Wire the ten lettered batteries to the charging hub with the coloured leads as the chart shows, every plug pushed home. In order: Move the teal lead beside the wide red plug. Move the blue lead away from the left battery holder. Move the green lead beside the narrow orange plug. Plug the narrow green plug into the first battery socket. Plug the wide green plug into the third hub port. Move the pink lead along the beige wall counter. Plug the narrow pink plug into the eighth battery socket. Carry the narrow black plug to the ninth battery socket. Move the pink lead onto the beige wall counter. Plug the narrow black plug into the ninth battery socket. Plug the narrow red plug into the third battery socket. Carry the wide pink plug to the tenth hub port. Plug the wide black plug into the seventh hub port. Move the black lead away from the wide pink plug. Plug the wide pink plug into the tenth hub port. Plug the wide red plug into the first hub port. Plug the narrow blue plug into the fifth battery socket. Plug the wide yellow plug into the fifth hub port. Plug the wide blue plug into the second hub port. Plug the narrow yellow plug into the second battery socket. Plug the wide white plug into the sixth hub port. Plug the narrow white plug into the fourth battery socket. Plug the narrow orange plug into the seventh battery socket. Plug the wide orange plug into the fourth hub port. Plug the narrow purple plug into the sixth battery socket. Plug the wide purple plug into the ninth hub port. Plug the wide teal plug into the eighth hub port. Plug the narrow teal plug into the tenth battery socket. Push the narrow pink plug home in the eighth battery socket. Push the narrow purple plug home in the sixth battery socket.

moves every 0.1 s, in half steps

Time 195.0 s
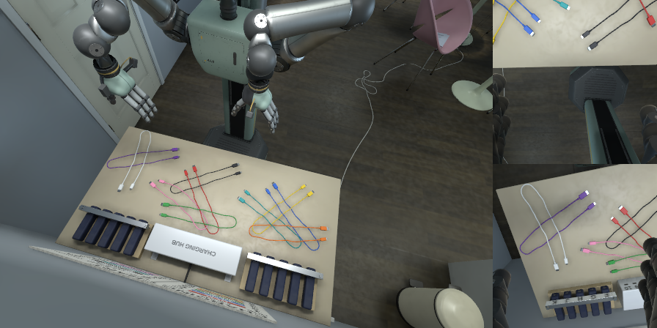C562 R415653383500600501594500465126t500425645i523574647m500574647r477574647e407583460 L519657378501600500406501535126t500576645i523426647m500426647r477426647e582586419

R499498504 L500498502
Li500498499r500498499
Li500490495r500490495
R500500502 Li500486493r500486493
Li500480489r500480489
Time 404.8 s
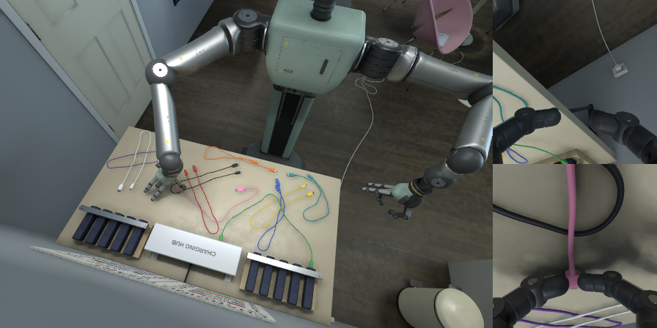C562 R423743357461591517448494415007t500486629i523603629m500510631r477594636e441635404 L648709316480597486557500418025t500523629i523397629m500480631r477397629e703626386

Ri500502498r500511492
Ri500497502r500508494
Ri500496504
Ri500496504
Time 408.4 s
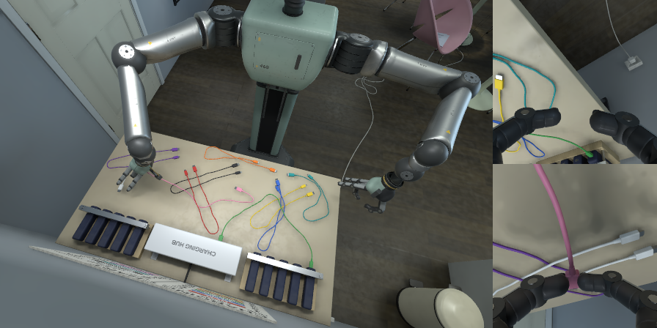C562 R400730362461591517448493415007t500486629i523599632m500510631r477604628e417627411 L625709321480597486557500418025t500523629i523397629m500480631r477397629e681626391

R494498485500488500500
R491498464500474500500
R491498456498456500500
R490496458498442500500
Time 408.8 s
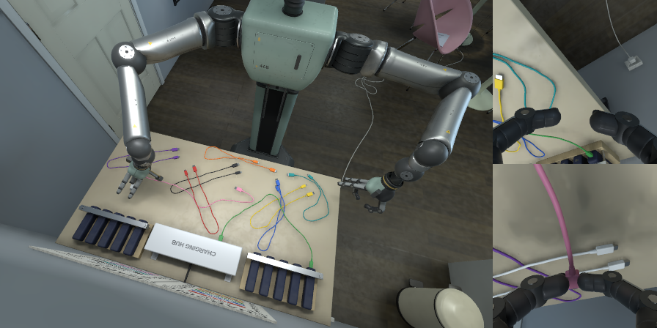C562 R399730354458591507470493405007t500486629i523599632m500510631r477604628e417626410 L625710321480597486557500418025t500523629i523397629m500480631r477397629e681626391

R490496462498434500500
R491496466498432498500
R490498470498434498500
R491498468498432498500
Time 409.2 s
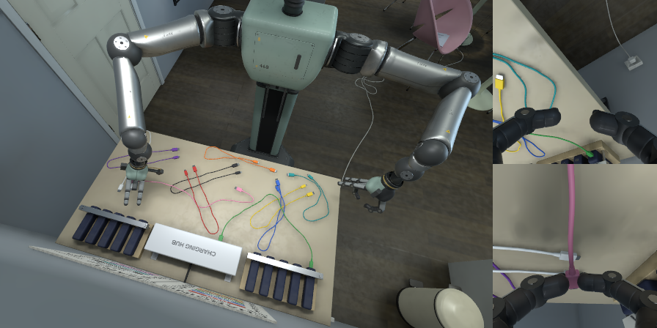C562 R397730345462591485520493402007t500486629i523599632m500510631r477603628e413624417 L625709321480597486557500418025t500523629i523397629m500480631r477397629e681626391

R490498470498432500500
R490498470500432500500e480516539
R490498470500430498500
R490498470500432498500
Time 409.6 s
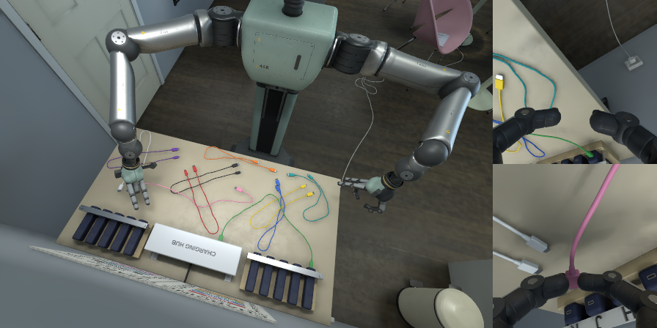C562 R395730338475592469566493425007t500486629i523599632m500510631r477603628e408626426 L625709321480597486557500418025t500523629i523397629m500480631r477397629e681627391

R489496466498432498500
R489500464500432498500
R489510466500438500500e509520479
R491516466500446500500e515522466
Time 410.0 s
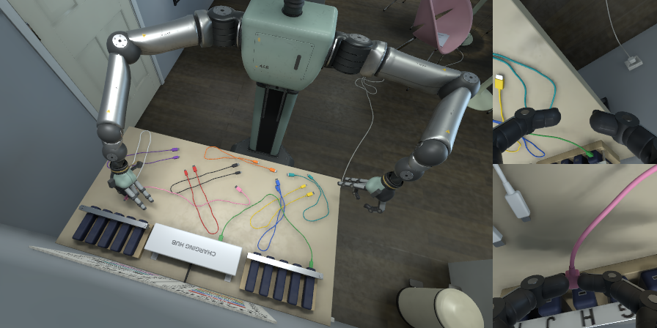C562 R393731330493592461593492465007t500486629i523599632m500510631r477603628e409628425 L625709321480597486557500418025t500523629i523397629m500480631r477397629e681627391

R491520468500464500500
R492514470500482500500
R497508483500492500500
R499500496
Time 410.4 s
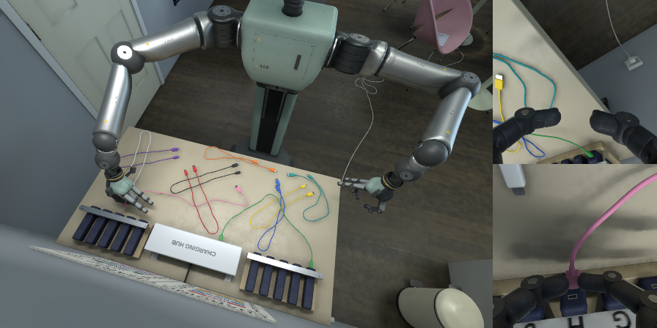C562 R391734324499592461597491478007t500486629i523599632m500510631r477603628e413631417 L625709321480597486557500418025t500523629i523397629m500480631r477397629e681626391

hold
hold
hold
hold
hold
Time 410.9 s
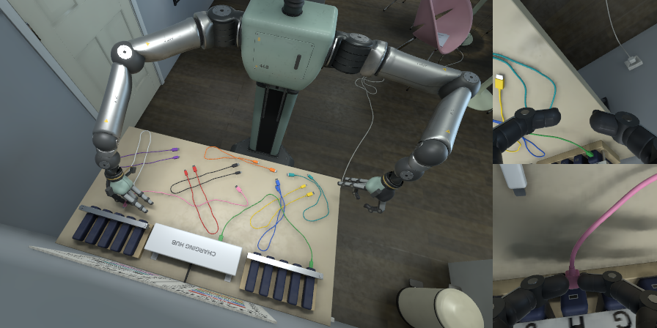C562 R391734324499592461597492477007t500486629i523599632m500510631r477603628e412631418 L625709321480597486557500418025t500523629i523397629m500480631r477397629e681626391

hold
hold
hold
hold
R495498491 L500498502
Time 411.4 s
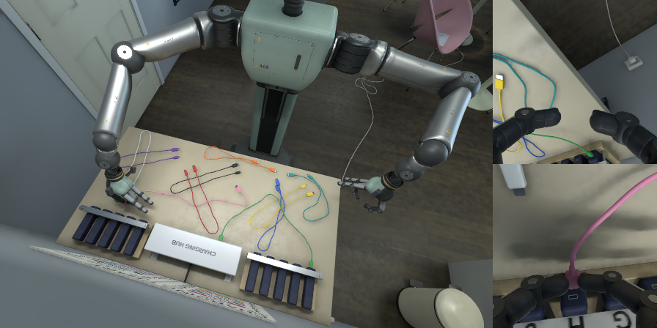C562 R391734324499592461597492477007t500486629i523599632m500510631r477603628e412631418 L625709321480597486557500418025t500523629i523397629m500480631r477397629e681626391

R493500483502502500500
R495500483
R496498485
R496496489
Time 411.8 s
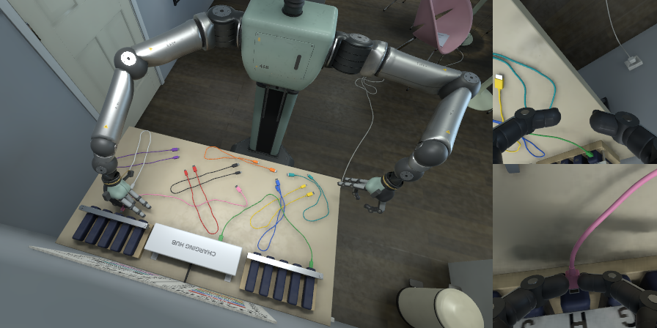C562 R390734320498592462597492476007t500486629i523599632m500510631r477603628e416632413 L625709321480597486557500418025t500523629i523397629m500480631r477397629e681626391

R497498493
R501498496
hold
R498498500
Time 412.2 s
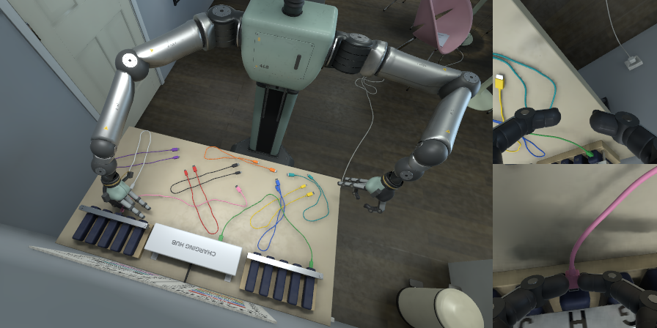C562 R390734319498592462597492476007t500486629i523599632m500510631r477603628e417633411 L625709321480597486557500418025t500523629i523397629m500480631r477397629e681626391

R496498499
R495496495500494502500
R495496491500490502500
R496496485498492500500
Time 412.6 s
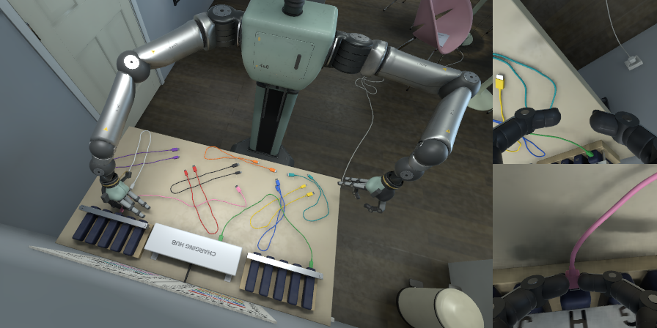C562 R389734319500593462598492481007t500486629i523599632m500510631r477603628e418633410 L625709322480597486557500418025t500523629i523397629m500480631r477397629e681626391

R495494481
R495494481
R495494481
hold
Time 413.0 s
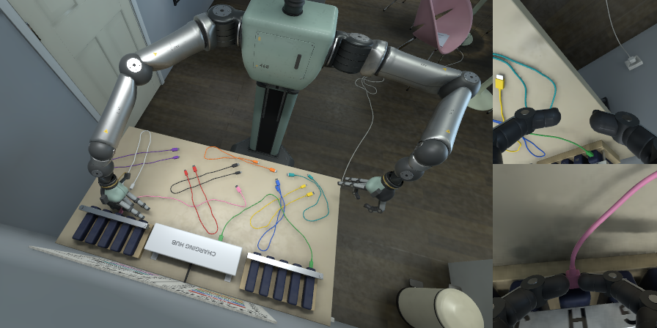C562 R389734317500593462598492481007t500486629i523599632m500510631r477603628e419635407 L625709322480597486557500418025t500523629i523397629m500480631r477397629e681626391

hold
R497494491
R497494493
hold
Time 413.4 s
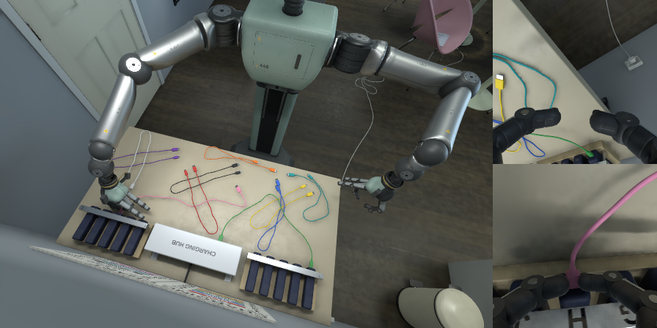C562 R389734317500592462598492481007t500486629i523599632m500510631r477603628e419634408 L625709321480597486557500418025t500523629i523397629m500480631r477397629e681626391

R499494494
hold
hold
R499496496t500514491i500501499m500479485
R498496498t500505497m500492496
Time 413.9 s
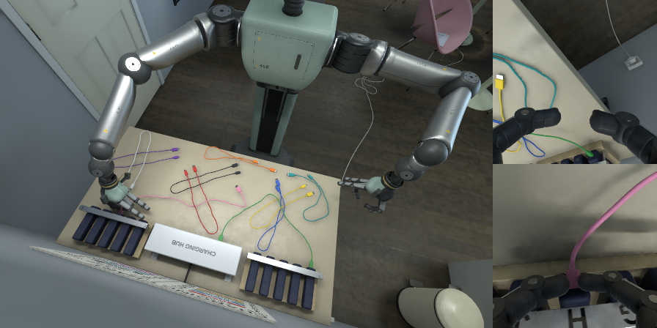C562 R389734318500592462598492481007t500486629i523600632m500510631r477603628e419634408 L625709321480597486557500418025t500523629i523397629m500480631r477397629e681626391

Rt500499500i500499500m500499500
R502492500m500501500
R511474506t500498500i500501499
R530460517500494500500m500502500
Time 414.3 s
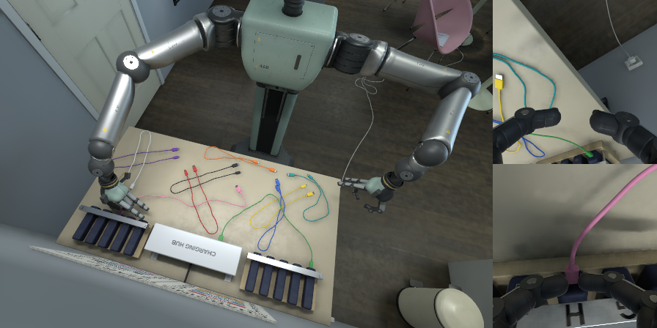C562 R390732317500592461598492482008t500485629i523595635m500511631r477603628e417632410 L625709321480597486557500418025t500523629i523397629m500480631r477397629e681626391

R566468532500478500500t500497500m500504500
R600486548500460500500t500494500i500505496m500507500
R615498554500446500500t500493500m500509500
R615502552498438500500t500495500r500499501
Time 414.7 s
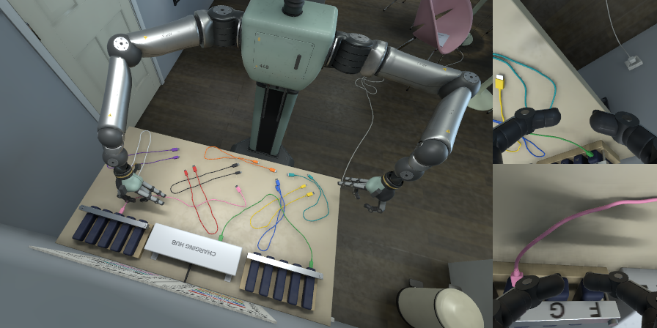C562 R409728326510592462599493509019t500480629i523598633m500516631r477603628e411626421 L625709322480597486557500418025t500523629i523397629m500480631r477397629e681626391

R612502550498430500500t500498500i500504496
R611502552500426500500
R610502549500422498500e503506494
R606502547500422498500i500504496
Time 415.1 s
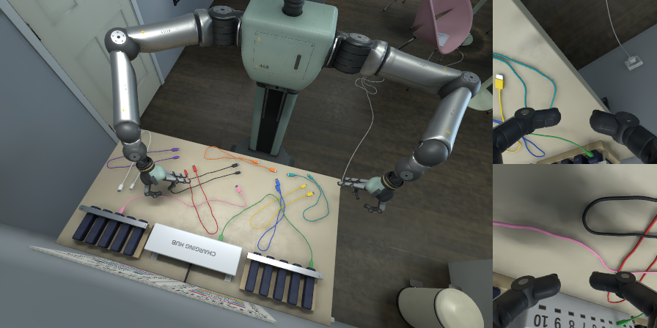C562 R434728336528592472580494559025t500478629i523599633m500521631r477603629e409625424 L625709321480597486557500418025t500523629i523397629m500480631r477397629e681626391

R604504546498422498500i500504496
R602502546498424498500i500504496
R604502546500424498500e523500455
R608502545500424498500
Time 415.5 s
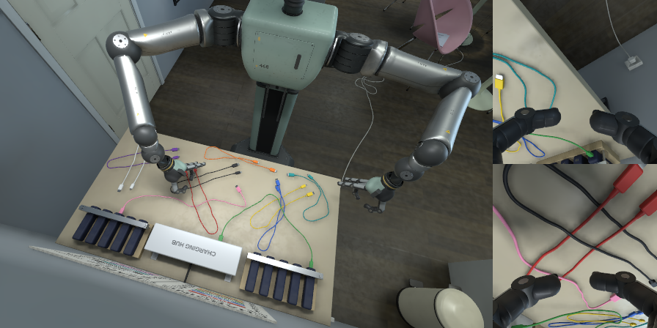C562 R457729346540591491534494594025t500478629i523598633m500521631r477603629e413624417 L625709321480597486557500418025t500523629i523397629m500480631r477397629e681626391

R612502548500426498500
R616500548500428500500i500504496
R614502550500438500500
R614502550500446498500
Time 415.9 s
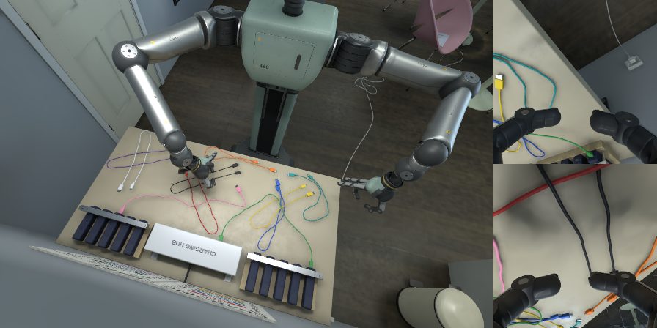C562 R482730357540591513482494598025t500478629i523598633m500521631r477603629e422622404 L625709321480597486557500418025t500523629i523397629m500480631r477397629e681626391

R606504549500460498500
R589508542500478500500i500504496e545502458
R562516530500490500500e529510470
R538522518e517518480
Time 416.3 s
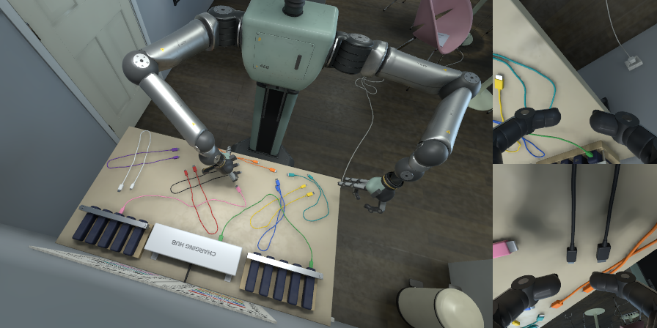C562 R502732365536591521462494592025t500478629i523598633m500521631r477603629e431623395 L626709321480597486557500418025t500523629i523397629m500480631r477397629e681626391

R513516508i500506494
R501506504
hold
Ri500504496
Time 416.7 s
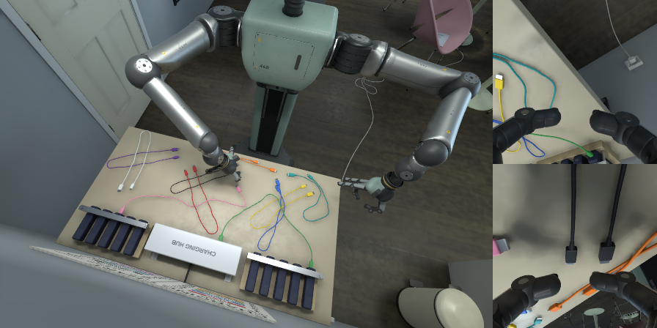C562 R504734366537591521462494592025t500478629i523599632m500521631r477603629e432625394 L625709321480597486557500418025t500523629i523397629m500480631r477397629e681626391

R500500502
R500512502500502498500
R501524504
R501534504
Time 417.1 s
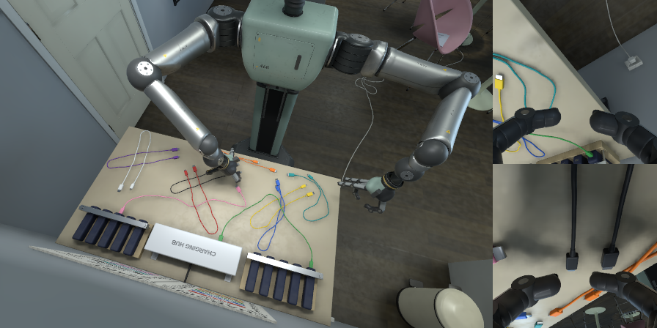C562 R505738366538590521462494592025t500478629i523598633m500521631r477603629e432627394 L625709321480597486557500418025t500523629i523397629m500480631r477397629e681626391

R499534504i500504496
R500526502500502500500
R499516504
Ri500505496
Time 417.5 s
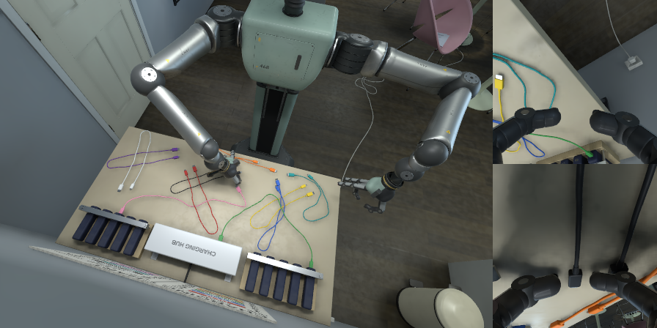C562 R505743366537590522463493593025t500478629i523601631m500521631r477603629e434631392 L626709321480597486557500418025t500523629i523397629m500480631r477397629e681626391

Ri500505495
Ri500505495
hold
Ri500502498
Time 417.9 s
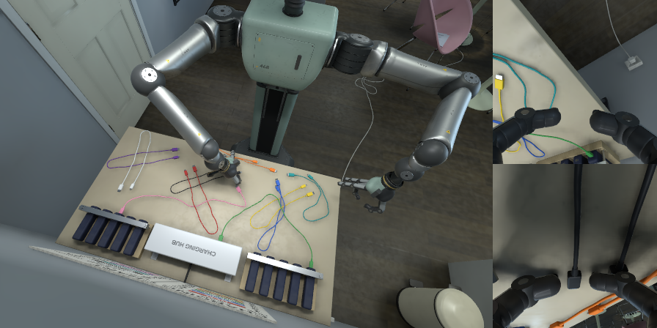C562 R505743366537590522463493593025t500478629i523603629m500520631r477603629e434631392 L625709321480597486557500418025t500523629i523397629m500480631r477397629e681626391

Ri500501498
Rt500502500i500500499m500498500
R499504506t500505500i500499500m500495500
R501504506
Rt500504500m500495500
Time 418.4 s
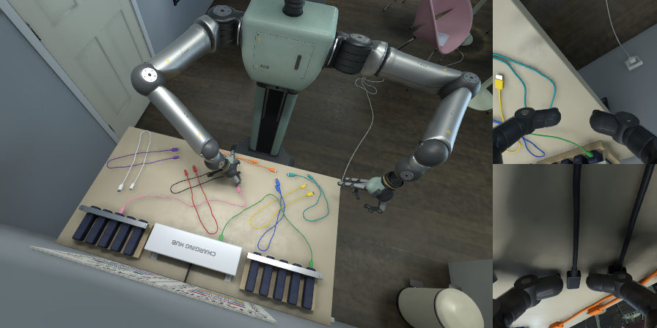C562 R505743367537590522463493593018t500481629i523602629m500517630r477603629e434631392 L625709321480597486557500418025t500523629i523397629m500480631r477397629e681626391

Rt500503500m500495500
R499504506t500503500m500495500
Rt500503500m500495500
Rt500504499m500495500
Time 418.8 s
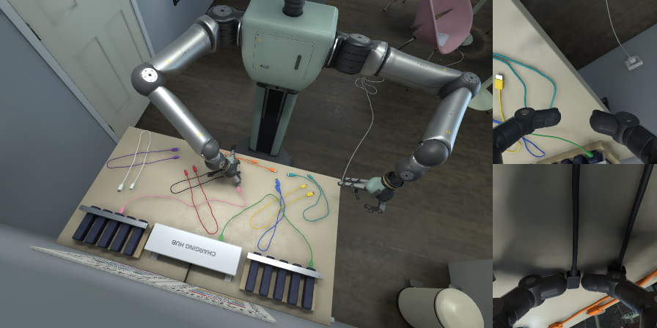C562 R505743367537590522463492592011t500484629i523602629m500513631r477603629e434631392 L625709321480597486557500418025t500523629i523397629m500480631r477397629e681626391

Rt500504499m500495500
Rt500503498m500494497
Rt500510493i500498502m500483489r500497503
R499504504t500516489i500495505m500475481r500494505
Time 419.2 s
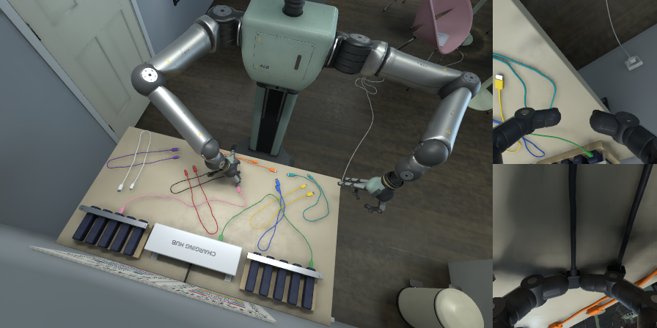C562 R505743367537590522463492592007t500486629i523602630m500511630r477602630e434631392 L625709321480597486557500418025t500523629i523397629m500480631r477397629e681626391

Rt500517488i500492507m500474480r500492506
Rt500518487m500473479r500493505
Rr500494505
Ri500491507r500493504
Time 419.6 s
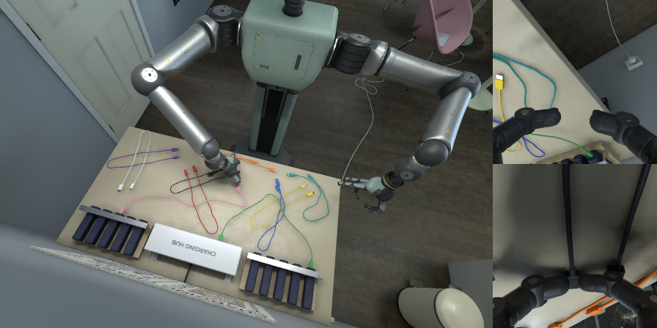C562 R505743367537590523463492592007t500486629i523602630m500511630r477594636e434631392 L625709321480597486557500418025t500523629i523397629m500480631r477397629e681626391

R499502504r500493504
R499500504i500492507r500496503
R500498502i500494505
R502496502
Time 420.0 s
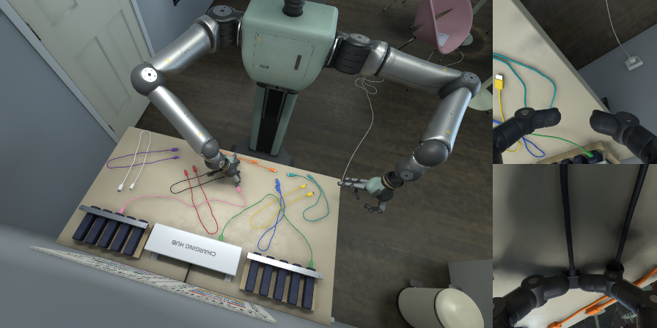C562 R505743367537590522463492592007t500486629i523601631m500510630r477587642e434631392 L625709321480597486557500418025t500523629i523397629m500480631r477397629e681626391

R502494502
R500494502t500519487i500494505m500472479
Ri500494505
Ri500494505
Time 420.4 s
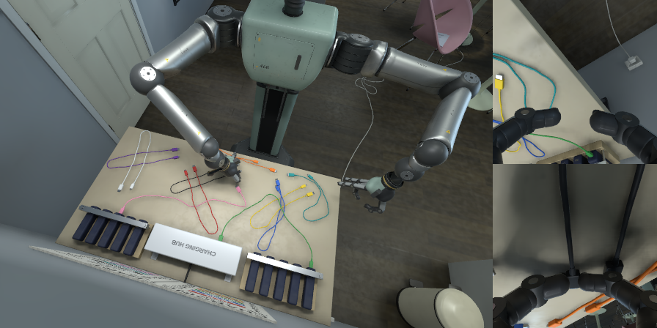C562 R505742367537590522463493593007t500486630i523599633m500510631r477589640e433630393 L625709321480597486557500418025t500523629i523397629m500480631r477397629e681626391

Rt500519486i500492506m500472478
hold
Ri500492506
hold
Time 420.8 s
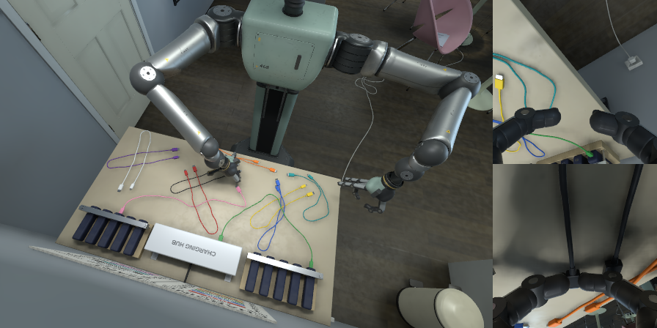C562 R505742367537590522463493593007t500486630i523597634m500510631r477589640e433630393 L625709321480597486557500418025t500523629i523397629m500480631r477397629e681626391

hold
Ri500506494r500506495
Ri500506495
Ri500506494r500506495
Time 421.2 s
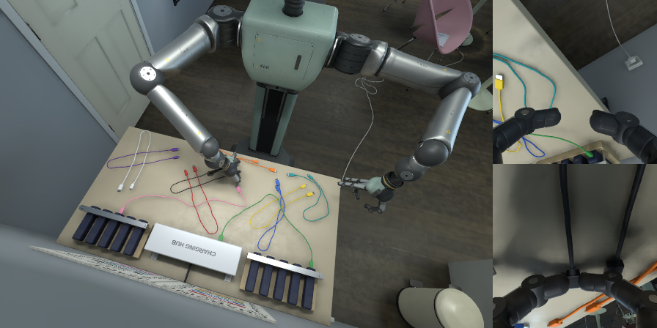C562 R505742367537590521463493593007t500486630i523601631m500510631r477591639e433630393 L625709321480597486557500418025t500523629i523397629m500480631r477397629e681626391

Rr500507495
hold
hold
Rr500506495
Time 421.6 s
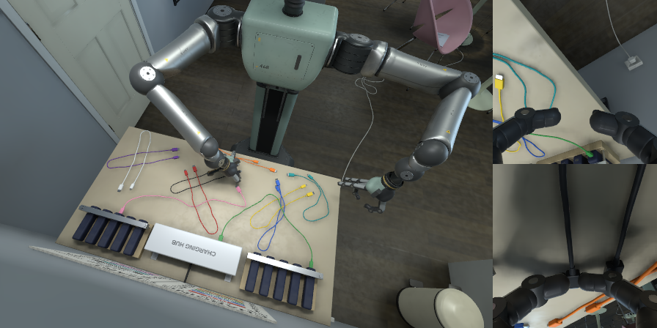C562 R505742367538590521463494593007t500486630i523603628m500510631r477598634e433630393 L625709321480597486557500418025t500523629i523397629m500480631r477397629e681626391

hold
hold
R478496497
R459488492
R459460492
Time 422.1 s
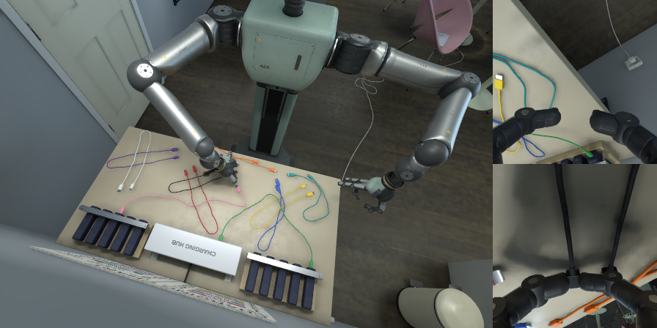C562 R500740366538590521463494593007t500486630i523603628m500510631r477598633e431629395 L625709321480597486557500418025t500523629i523397629m500480631r477397629e681626391

R468438495
R484440500
R494456501
R500478502
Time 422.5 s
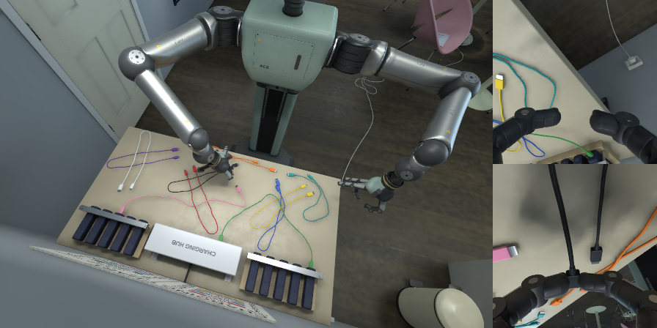C562 R497729365538590521463494593007t500486630i523603628m500510631r477598633e427622398 L625709321480597486557500418025t500523629i523397629m500480631r477397629e681626391

hold
hold
hold
hold
hold
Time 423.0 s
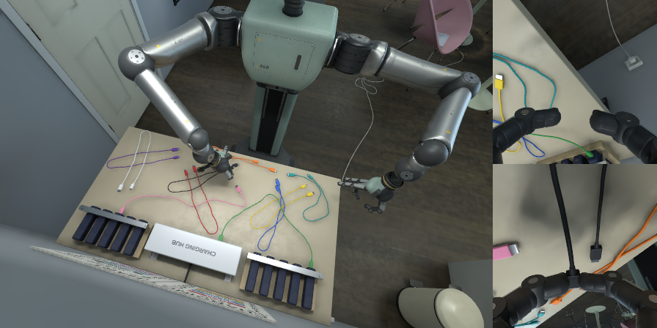C562 R497729365538590521463494593007t500486630i523603628m500510631r477598633e427622398 L625709321480597486557500418025t500523629i523397629m500480631r477397629e681626391

B500495500
B500484500
B500472500
B500469500
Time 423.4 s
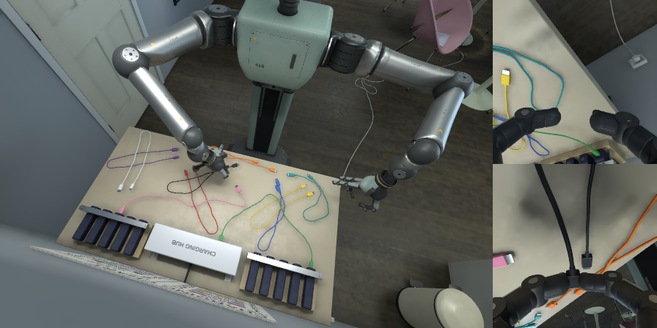C562 R489729367537590521463494593007t500486630i523603628m500510631r477598633e421622400 L618710323480597486557500418025t500523629i523397629m500480631r477397629e674626393

B500478499
hold
hold
hold
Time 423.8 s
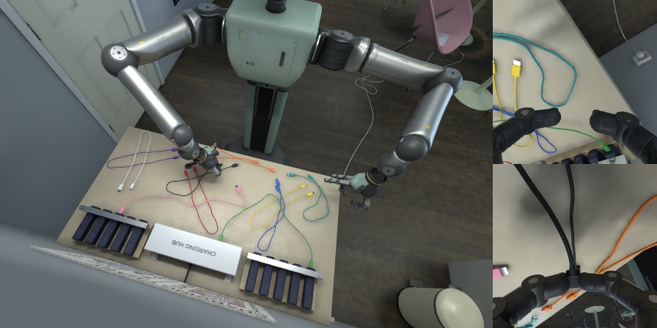C562 R485729368538590521463494593007t500486630i523603628m500510631r477598633e415622402 L613709324480597486557500418025t500523629i523397629m500480631r477397629e669626394

hold
hold
hold
hold
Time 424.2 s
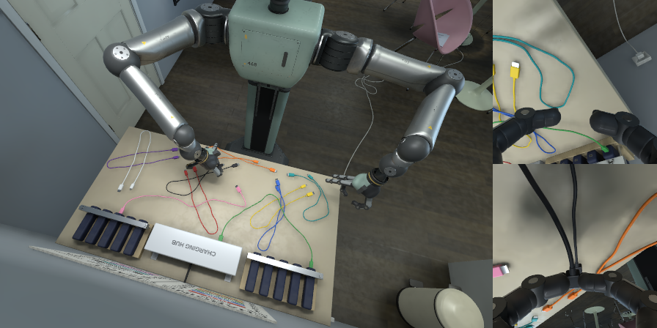C562 R485729368538590521463494593007t500486630i523603628m500510631r477598633e415622402 L613709325480597486557500418025t500523629i523397629m500480631r477397629e669626394

hold
hold
hold
hold
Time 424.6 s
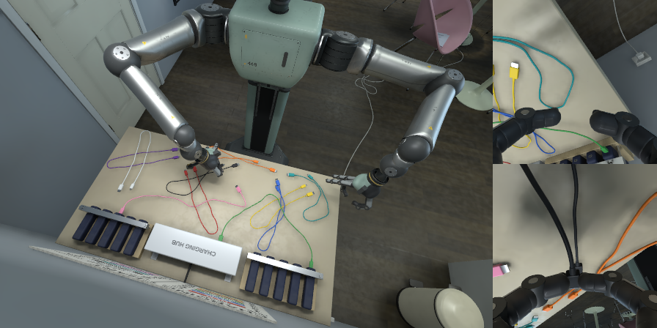C562 R485729368538590521463494593007t500486630i523603628m500510631r477598633e416622402 L614710324480597486557500418025t500523629i523397629m500480631r477397629e669626394

hold
R469498493500502500500
R438498482500508500500
R409498472500528500500
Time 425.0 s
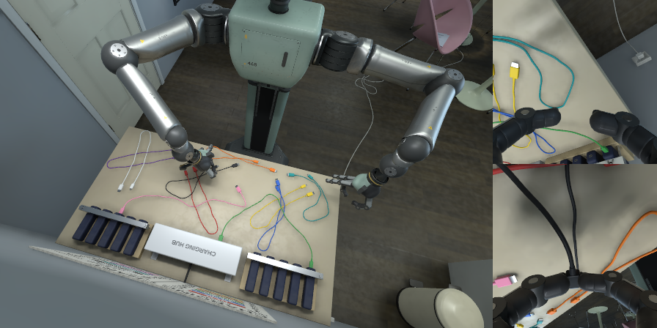C562 R476729365539590519468493595007t500486630i523603628m500510631r477598633e413621404 L614709324480597486557500418025t500523629i523397629m500480631r477397629e669626394

R390500467498548500500
R386500468498560500500
R388500468500568500500
R397498470500570500500
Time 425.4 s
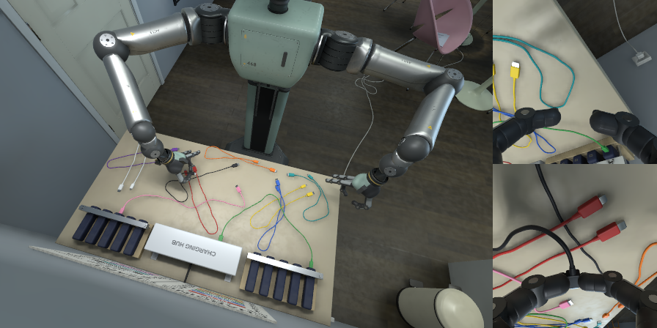C562 R452729357543590500514493599007t500486630i523603628m500510631r477598633e402624419 L613709325480597486557500418025t500523629i523397629m500480631r477397629e669626394

R407500473500568500500e469512558
R407498471498570502500e473510557
R411498474500572502500e476510549
R413500474500572502500
